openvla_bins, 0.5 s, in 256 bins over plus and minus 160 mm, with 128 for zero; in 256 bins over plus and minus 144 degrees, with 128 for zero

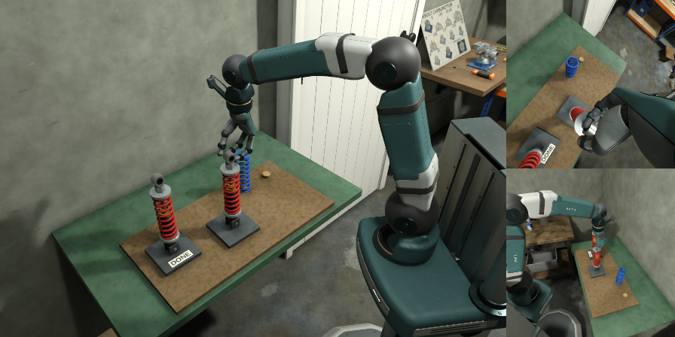R -68 -40 1097, -50 84 23, 68 21 70, 21, tips 12 23 123, 20 47 118, 4 71 124. Base. Camera 928, -2 -80 -60

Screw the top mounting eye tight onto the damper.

128 128 128 128 128 128 114 129 131 128 129 137 130 128 123 128 128 128 128
